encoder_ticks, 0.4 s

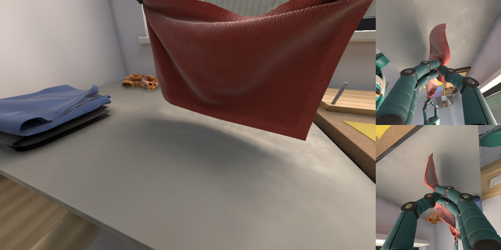R joints 117 78 -70 116 117 -78 -83, 437 -127 1060, 6 33 -94, -86 49 12, 0, tips 0 -2 143, 12 1 145, -12 1 145. L joints 92 73 -36 93 -72 94 34, 530 210 1084, 11 -44 -89, 96 -17 21, 0, tips 0 10 146, 12 -6 146, -12 -7 147. Torso joints 423. Base. Head 14 32. Camera 189 22 978, 83 21 -52, 25 -97 0
3380,2935,1255,3363,3375,1162,1103,0,0,-2,143,12,1,145,-12,1,145,3094,2874,1633,3104,1234,3122,2439,0,0,10,146,12,-6,146,-12,-7,147,423,0,0,2048,2211,2407

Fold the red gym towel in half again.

3342,2973,1307,3365,3397,1185,901,0,0,24,125,12,-20,132,-12,-19,132,3068,2915,1650,3161,1285,3119,2521,0,0,-22,125,12,18,133,-12,19,132,423,0,0,2048,2212,2406
